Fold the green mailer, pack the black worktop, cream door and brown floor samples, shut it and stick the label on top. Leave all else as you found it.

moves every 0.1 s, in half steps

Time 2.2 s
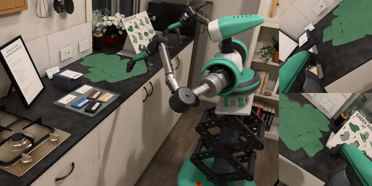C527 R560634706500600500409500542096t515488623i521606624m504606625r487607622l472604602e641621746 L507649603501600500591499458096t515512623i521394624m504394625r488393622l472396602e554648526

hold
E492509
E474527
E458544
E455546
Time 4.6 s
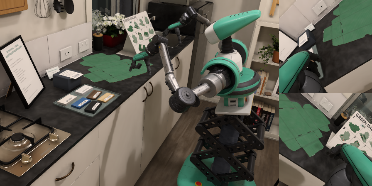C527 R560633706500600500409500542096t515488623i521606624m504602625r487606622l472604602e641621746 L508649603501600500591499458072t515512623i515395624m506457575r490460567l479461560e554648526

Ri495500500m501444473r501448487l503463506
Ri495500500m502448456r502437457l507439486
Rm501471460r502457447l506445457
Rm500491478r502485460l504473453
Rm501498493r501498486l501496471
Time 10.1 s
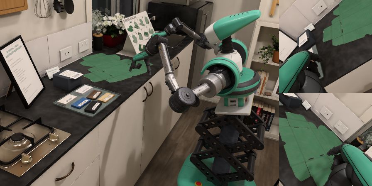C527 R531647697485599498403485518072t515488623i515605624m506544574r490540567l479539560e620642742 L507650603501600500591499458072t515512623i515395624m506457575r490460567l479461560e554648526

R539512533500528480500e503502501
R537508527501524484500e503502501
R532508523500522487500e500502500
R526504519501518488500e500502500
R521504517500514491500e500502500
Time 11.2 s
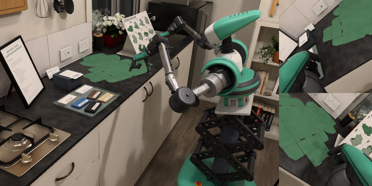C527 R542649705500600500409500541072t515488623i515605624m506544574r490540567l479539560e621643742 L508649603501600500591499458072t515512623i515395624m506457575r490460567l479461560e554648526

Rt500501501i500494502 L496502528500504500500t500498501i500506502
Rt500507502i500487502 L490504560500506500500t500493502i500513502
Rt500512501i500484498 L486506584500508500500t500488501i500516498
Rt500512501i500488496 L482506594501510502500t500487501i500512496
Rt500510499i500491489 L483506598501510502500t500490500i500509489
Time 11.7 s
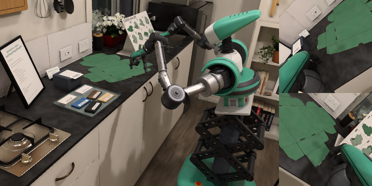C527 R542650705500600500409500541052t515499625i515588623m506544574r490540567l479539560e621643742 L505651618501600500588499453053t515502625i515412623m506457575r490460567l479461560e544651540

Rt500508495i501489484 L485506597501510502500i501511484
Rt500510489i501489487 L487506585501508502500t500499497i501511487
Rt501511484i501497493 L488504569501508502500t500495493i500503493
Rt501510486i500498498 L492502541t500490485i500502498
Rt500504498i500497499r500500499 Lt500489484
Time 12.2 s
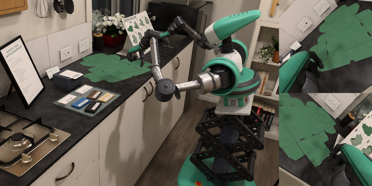C527 R542649705500600500409500541030t516515610i516577608m506544574r490540567l479539560e621643742 L501652638500600500585499447036t516491619i516423608m506457575r490460567l479461560e537652557

Rt499505504i501491498m500500498r500500497l500500498 Lt500491490i500501500
Rt500502498i500499500m499500500r500500499l501500500 Lt500497503i501506499m500500499r500499498l500500499
Rt500503496i500498500l500500499 Lt500503502i500501500m500499500r500500499
Rt500496496i499504501m500500501l500500501 Lt500502500i500501500
Rt500498499 Lt500495496i500504499m500500498r500500499l500500499 B502501500
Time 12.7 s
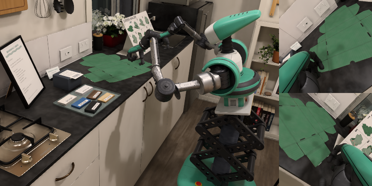C527 R542649705500600500409500541024t516519608i517572607m506544574r490540566l479539559e621643742 L501652638500600500585500447029t515485611i516426607m506456574r490460565l479461559e537652557

Rt500500499 Lt501498495i500498500m500501500r500500501l500500501 B507505499
R499500498 Lt501498496l500500501 B514510498
Lm500500501r500500501 B521514497
B527518496
B532521495
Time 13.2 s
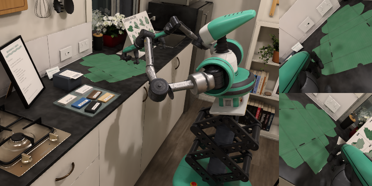C527 R533649704500600500409500542026t516519607i516575607m506544574r490540566l478539559e612643741 L492652638500600500584500446026t517482606i516425607m506457574r490460566l478461560e527652556

B534522495
B534522495
B532521495
B529519496
B524516497
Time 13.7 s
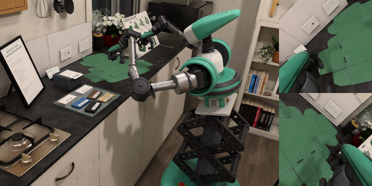C527 R514650703500600500410500543026t516519607i516575607m506544574r490540566l478539559e595643739 L472652637500600500583500445026t517482606i516425607m506457574r490460566l478461560e506652555

B517512497
B509506498
hold
hold
hold
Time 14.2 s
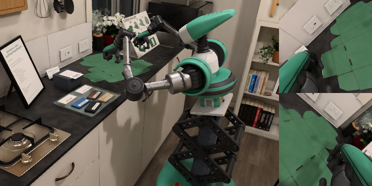C527 R510649703500600500410500544026t516519607i516575607m506544574r490540566l478539559e590643738 L467652638500600500583500444026t517482606i516425607m506457574r490460566l478461560e500652555

hold
R494502501 L494502501
R479512517501508497500 L476510514499504498500
R461522533502518495500 L454518529496510497500
R443534546500524491500 L431528541496514496500
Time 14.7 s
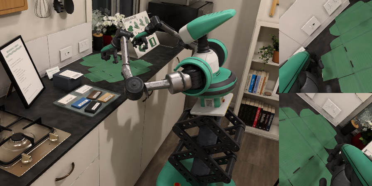C527 R506652706502600501413501549026t516519607i516575607m506544574r490540566l478539559e587643737 L462654640501600499581498441026t517482606i516425607m506457574r490460566l478461560e500652558

R432540552500526491500 L418534546496516496500
R428542556502528490500 L414536547498516496500
R429542555503528492500 L415536549498516496500
R437544554504526494500 L418534550496514497500
R446546554502522495500e468496476 L421536548496514497500
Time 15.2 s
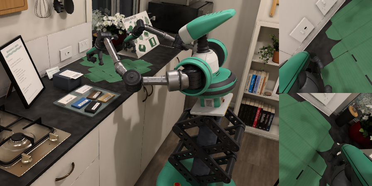C527 R490662719511599499426509567026t516519607i516575607m506544574r490540566l478539559e576644730 L443662651506600495572492431027t517482606i516424607m506457574r490460566l478461560e498649576

R465550551503516496500 L434544542497512499500
R480550546 L450554534498508501500
R492552538 L468556525
R498544532 L481552516
R501528520 L490532507
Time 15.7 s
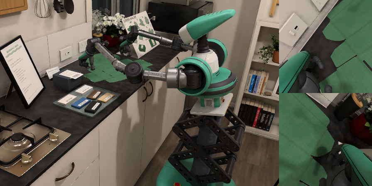C527 R483676732513599499433510573026t516519607i516575607m506544574r490540566l478539559e575647728 L429676661507599492567489426027t517482606i516424607m506457574r490460566l478461560e500647591

L496512502
R502500499
hold
hold
hold
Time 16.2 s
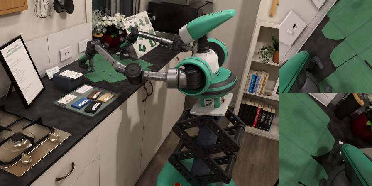C527 R483678732513599499433509573026t516519607i516575607m506544574r490540566l478539559e575648729 L428678661507600493567490427027t517482606i516424607m506457574r490460566l478461560e500647591

R498500501 L500502500
R497504499 L499506498
R497508499 L497508499
R497512499 L497510499
R497512499 L498510501
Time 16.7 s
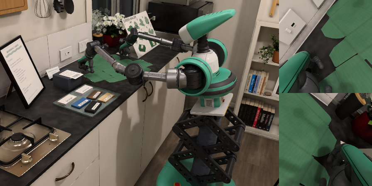C527 R483679732513599499433509573026t516519607i516575607m506544574r490540566l478539559e575648729 L428680661507600493567490427027t517482606i516424607m506457574r490460566l478461560e500648591

R499510498 L499512498
R499510498 L502512499
R500510500 L502510499
R500512500 L500510500
R502512499 L500510500
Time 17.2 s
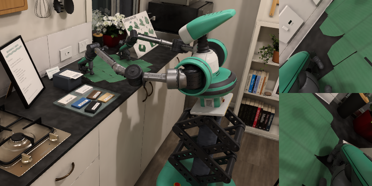C527 R482683732513599499433509573026t516519607i516575607m506544574r490540566l478539559e575650728 L428683661507600493567490427027t517482606i516424607m506457574r490460566l478461560e500650590

R502512499 L500512500
R500498500 L500498500i500500501
hold
L500498500
hold
Ri500501501
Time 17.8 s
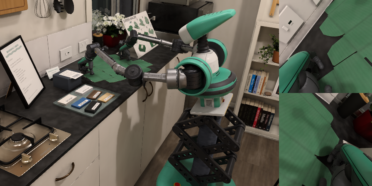C527 R482683732513599499433509573026t516519607i516575607m506544574r490540566l478539559e575650728 L428683661506600493567490427026t517482606i517425607m506457574r490460566l478461560e500650590

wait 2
L500502500i499500501
R502502499
Li499499501
R503502496 L503502496
R510502488497500499500 L509504491
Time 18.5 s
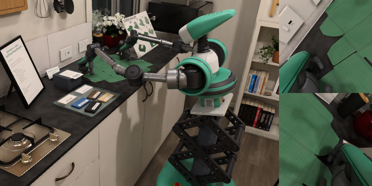C527 R483683732513599499433509573026t516519607i516576608m506544574r490540566l478539559e575650728 L428683661506600493567491427027t517482606i516424608m506457574r490460566l478461560e500650590

R516502479 L515504481
R519500475499498498500 L524502472500496500500
R517500476499496498500 L528502466
R514500479499494498500 L528500466499494498500
R513500482500494500500 L527500469499494498500
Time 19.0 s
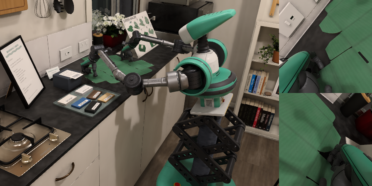C527 R487682726513599499430510571026t516519607i516576608m506544574r490540566l478539559e578651730 L434683654506600494570491429027t517482606i516424608m506457574r490460566l478461560e499656578

R512500483500494500500 L528500471499494498500i500501500
R511500481499492498500 L530500470499494498500
R513500480499492498500 L531500469499492498500
R513500480500492500500i499500500 L531498469502492499500i500501499
R513500482500494500500 L531498469502492499500
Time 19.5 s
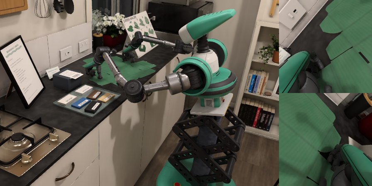C527 R490682721513599500426510566026t516519607i516576608m506544574r490540566l478539559e580652732 L442683646506600494574492434026t517482606i516425608m506457574r490460566l478461560e500661567

R515500481500494500500 L533500468499494498500
R515500481498492501500i500499500 L534500470499494498500
R515500481497492499500 L537500471499492498500
R515500481499492498500 L537502471499492498500
R515500481500492500500 L537502471500492500500
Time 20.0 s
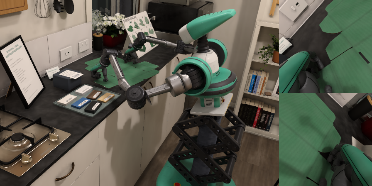C527 R494682717513599501422510561026t516519607i516575608m506544574r490540566l478539559e582653733 L451683638507600495579491439026t517482606i516425607m506457574r490460566l478461560e503664556

R515500481500492500500 L537502471500494500500
R516500483500492500500 L537502471499494498500
R516500483499492498500 L538502472499492498500
R517500485499492498500 L538504474499492498500i500500501
R516500483500492500500 L537502475499492498500
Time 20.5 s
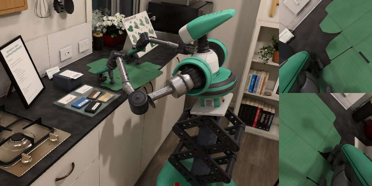C527 R497682713513599501418510556026t516519607i516575608m506544574r490540566l478539559e585654734 L460683631507600495582491444026t517482606i516425607m506457574r490460566l478461560e506666547

R516502483500494500500 L537500475499494498500
R515502486500494500500i500499499 L538500477499494498500i500500501
R516500487499492498500 L538500477499492498500
R516500487499492498500 L536500478499492498500
R516500487500494500500 L537500479499494498500
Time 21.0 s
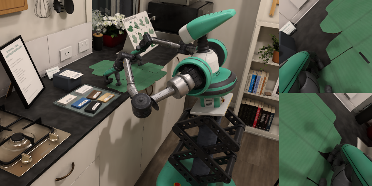C527 R502682709513599502414510550025t516519607i516574607m506544574r490540566l478539559e588655735 L470683625508600496586491450026t517482606i516425608m506457574r490460566l478461560e510666539

R516500487500494500500i499500501 L535500480500494500500
R516500487500494500500 L535498480500494500500
R515500490500494500500i499501501 L534498483499494498500
R515502490499494498500 L532498484499494498500
R513502491499494498500 L531498487500494500500
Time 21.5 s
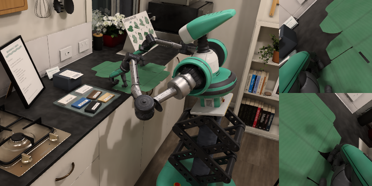C527 R505682706512599503412510546026t516519607i516575607m506544574r490540566l478539559e590655737 L478683620508600496589491454026t517482606i516425608m506457574r490460566l478461560e513664533

R512502492499494498500 L526500489
L513500496499498498500
R504502498
R500502500500500500500 Li500500499
hold
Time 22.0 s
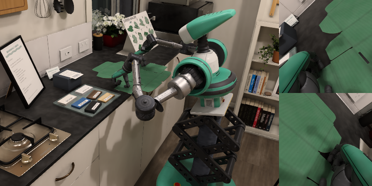C527 R507682705513599503411510544026t516519607i516575607m506544574r490540566l478539559e591655737 L482683619509600496589490456026t517482606i516425608m506457574r490460566l478461560e514664532

L502500499
L507500496
L510502493
L512502492
L511502495
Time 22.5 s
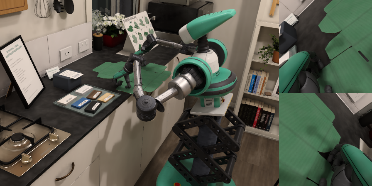C527 R507682705512599503411510544026t516519607i516575607m506544574r490540566l478539559e591655737 L484683618509600496589491456027t517482606i516424607m506457574r490460566l478461560e515663530

Ri500499501 Li500500501
hold
hold
R496482502 L484494508
R492462502 L470484515i500500501
R494450487502496508500 L464462518501500502500
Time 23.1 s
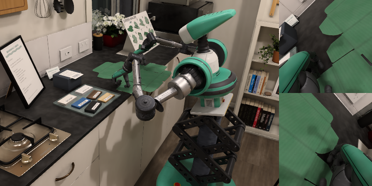C527 R506680705513599503410510543025t516519607i516575608m506544574r490540566l478539559e590654737 L482682619509600496589490456027t517482606i516424608m506457574r490460566l478461560e513664532

R502456468502490517500 L468446516503500505500
R513468451504488525500i500501499 L458446519508500516500i500500499
R521480443503486528500 L443456524511500526500
R522486440503486528500 L432468529514500533500
R520488441503486528500 L430476530517500534500
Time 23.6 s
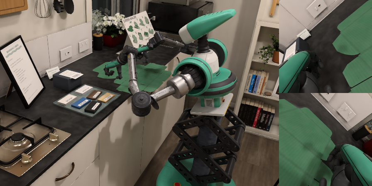C527 R508671693491599506406490534026t516519607i516575607m506544574r490540566l478539559e593655738 L467670625493600503590508456026t517482606i516425607m506457574r490460566l478461560e509663539

R517490449501488524500 L437482527515500530500
R513494460500490518500 L450484521513500527500
R508496476501494511500e505498502 L470492512
L491498504504500507500
hold
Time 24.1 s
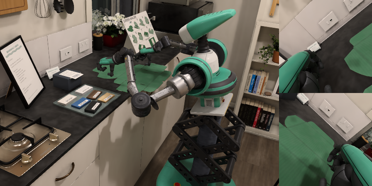C527 R510669684477597507407476527026t516519607i516575607m506544574r490540566l478539559e595655738 L456667630476596512586527458026t517482606i516425607m506457574r490460566l478461560e509665540

hold
R500498500 L500498500
R500486500e498510492 L500486500e503498505
R502466499e499512480 L502466499501500502500e509492513
R504450498501500502500e502502472 L504448498e513482518
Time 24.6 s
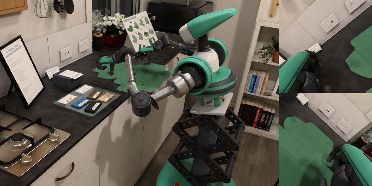C527 R510667685477597507407476527026t516519607i516576607m506544574r490540566l478539559e594657737 L456665630475596512586528458026t517482606i516425607m506457574r490460566l478461560e510664541

R503444496e501494470 L504442498e515476521
R501446497e501492470 L502446499e513474522
R500456500e504488473 L500456500e515472517
R498464501499500498500e507490474 L498466501e517476516
R497474499e511494472 L498476501499500498500e519480515
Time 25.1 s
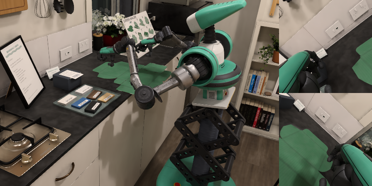C527 R511653685477597507407476527026t516519607i516576607m506544574r490540566l478539559e595654729 L456650630474596513586529458026t517482606i516425607m506457574r490460566l478461560e514657546

R497490499e509510473 L498492501e516494514
Re504514482 L498502501e509504509
Le503508505
R498498501500500500500
hold
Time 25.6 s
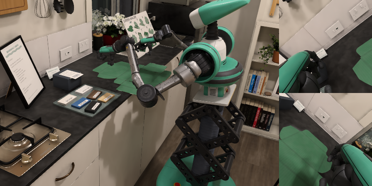C527 R510652685477597507407476527026t516519607i516576607m506544574r490540566l478539559e596656725 L456650630475596512586528458026t517482606i516425607m506457574r490460566l478461560e516657548

hold
Lt511494503i500495503m500500505r500500501
Lt536476502i501474509m499492528r500501513l501501503
Lt549455492i504450502m497452551r496477546l498496524
Lt540440476i508446491m498407534r493426549l488463544
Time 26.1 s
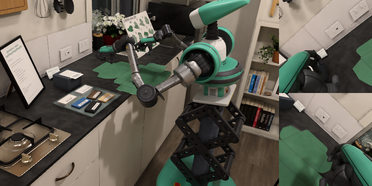C527 R510652685477597507407476527026t516519607i516576607m506544574r490540566l478539559e596656725 L456649630475596512586528458024t550462610i517398616m505448605r490461584l477463567e516657548

Lt511438467i508459482m499404503r492397516l484426529
Lt494455471i507483489m500438481r496417487l484422501
Lt487475484i504492493m500479486l487451482
Lt489491495i502497496m500490491r500490490
Lt507506503m500494493l501500500
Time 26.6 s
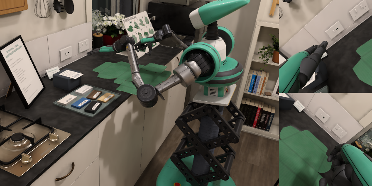C527 R510652685477597507407476527026t516519607i516576607m506544574r490540566l478539559e596656725 L456649630475596513586528458028t560397573i527357598m504351607r483357600l461379587e516657548

Lt520513501l500498498
Lt523515500m500497496r500499499
Lt521515497
Lt517514497l499499499
Lt514512497m500496495
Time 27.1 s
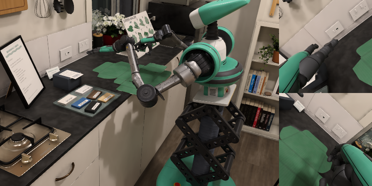C527 R510652685477597507407476527026t516519607i516576607m506544574r490540566l478539559e596656725 L456649630475596512586528458050t587417574i527357597m504346602r482355597l461377585e516657548

Lt512512497
Lt513515496m500498497
Lt514518494m501500500l500500499
Lt512518494m500502502
Lt511518493m500503503l500500499
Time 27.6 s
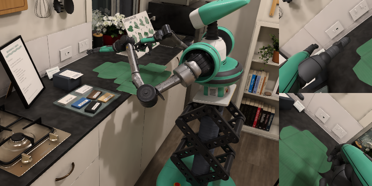C527 R510652685477597507407476527026t516519607i516576607m506544574r490540566l478539559e596656725 L456649630475596512586528458071t605437568i527357597m505344599r482355597l460377585e516657548

Lt509519493
Lt509520492
Lt507519492l500500501
Rt510505502i500505503m500500505r500500501 Lt506520492
Rt535523502i501525509m499508529r500499513l500500504 Lt504518492
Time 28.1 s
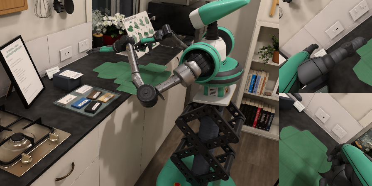C527 R510652685477597507407476527026t518519607i516576608m506544575r490540566l478539559e596656725 L456649630475596512586528458096t619468556i527357597m504347602r482355597l460377585e516657548

Rt549543492i504550502m497548551r497522546l498505526 Lt503517492
Rt542559477i508554491m498593534r492572550l489538544
Rt513562467i508541482m499596503r493603517l484575528
Rt491547471i507517489m500561481r495584487l485574503 Lt500502499
Ri504508493l488544486
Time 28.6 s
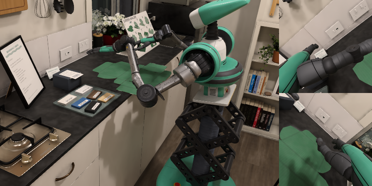C527 R510652685477597507407476527033t567594580i525640601m504644612r483634608l464604600e596656725 L456649630475596512586528458096t622484548i527357597m504347602r482355597l460377586e516657548

Rt492510494i502504496m500508492r500511490l497514490
Rt495504498m500506493l498506494
Rt497501501m500505495r500502498l498505495 B492500500
B477501500
Rl499502498 L507496496 B461501501
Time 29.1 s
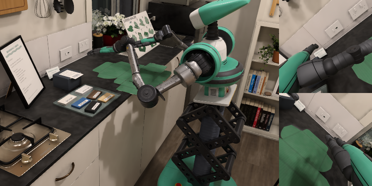C527 R512653684478597506406477527029t556604574i527644597m504654602r482645597l460622586e600656723 L458651629476596512586527458096t622484548i527357597m504347602r482355597l460377586e520657546

B451501501
R513492494 B448501501
B452501500
B464501500
B480501500
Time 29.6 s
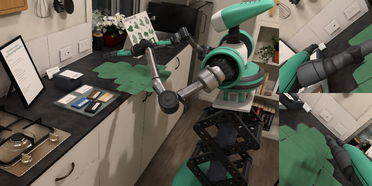C527 R536651671477597507407476527030t555604575i527644597m504654602r482645597l460623585e621656712 L482649616475596513586528458096t622484548i527357597m504347602r482355597l460377586e541657535

hold
hold
hold
hold
hold
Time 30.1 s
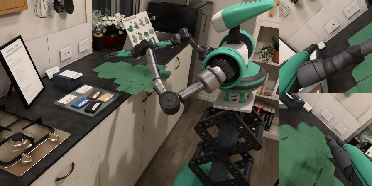C527 R536652671477597506407476527030t555604575i527644597m504654602r482645597l460623585e622656712 L482649616475596512586528458096t622484548i527357597m504347602r482355597l460377586e543657534

hold
hold
R498506501 L494502501498500501500
R500530496500498504500 L472506503494500505500
R499556489502496508500 L445512507488502512500
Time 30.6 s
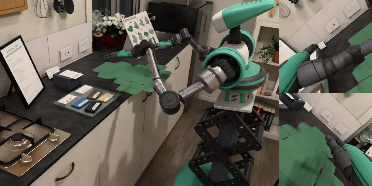C527 R536653671477597507407476527030t555604575i527644597m504654602r482645597l460623585e623657712 L481650616474596512586528458096t622484548i527357597m504347602r482355597l460377586e542656534

R498576487504494512500 L424518509484502517500
R496586487502494513500 L413522510481502521500
R496590487502494513500 L409524510481502521500
R496588487503494514500 L409524510481502521500
R497584486503494514500 L411524509479502521500
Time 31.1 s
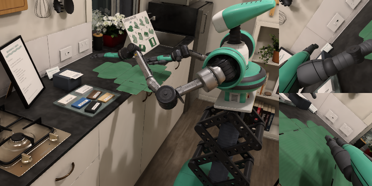C527 R535676667466594508409465520030t555604575i527644597m504654602r482645597l460623585e636666710 L457655618459591496580534451096t622484548i527357597m504347602r482355597l460377586e539654542

R498580487502494513500e538520492 L411524509480502523500
R498566492503496510500 L409522510480502523500
R496552497502498508500 L411524510482504522500
R497542499500500509500 L422530510483504520500
R497536499501500511500 L439540508486502516500
